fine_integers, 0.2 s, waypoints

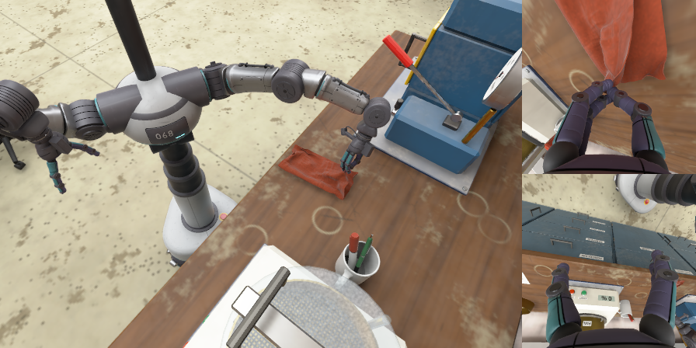R 240 -200 224, 13 13 -98, -71 71 0, 83, tips 0 -50 96, 8 49 97, -8 49 97. L 405 402 72, 20 -37 -91, 4 93 -37, 0, tips 0 4 96, 8 -1 98, -8 4 96. Camera 709 -7 738, -49 24 -84, 43 90 1
23989,-19958,22431,-11358,27473,1019,8320,0,-4985,9609,760,4901,9686,-760,4901,9686,40462,40163,7195,17,28778,-5567,0,0,354,9582,760,-111,9758,-760,428,9571

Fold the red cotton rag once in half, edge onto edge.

23996,-19972,22424,-11358,27475,1017,8320,0,-4982,9610,760,4898,9687,-760,4898,9687,40126,42128,5599,938,27333,-6006,0,0,-748,8991,760,974,9216,-760,1107,9159
